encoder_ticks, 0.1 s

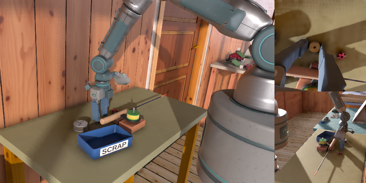R joints -6 63 89 -15 29 -166, 624 25 14, 1 -13 -99, 9 -99 13, 38. Torso joints 318. Camera 1 755 466, 50 -80 -32, -82 -56 11
1985,2761,3059,1876,2384,158,38,318

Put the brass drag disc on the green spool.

1983,2768,3054,1865,2385,169,24,318
